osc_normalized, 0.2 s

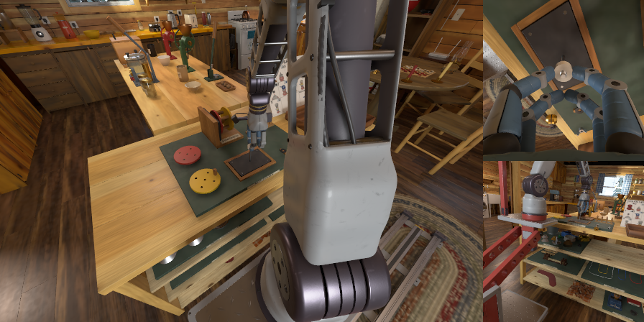R 701 -211 940, 0 -1 -100, 90 -43 0, 19, tips 19 -17 146, 18 18 146, -18 8 143, -18 -7 143. Base. Head -34 44. Camera 279 144 1385, 59 -40 -70, -56 -83 0

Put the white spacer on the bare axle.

[-0.002, 0.001, -0.217, 0.000, 0.000, 0.000, 0.93, 0.000, 0.007, 0.000, 0.000, 0.000, 0.000, 0.000, 0.000, 0.000, 0.000, 0.006, 0.003, 0.000, 0.000, 0.000, 0.000, 0.000]
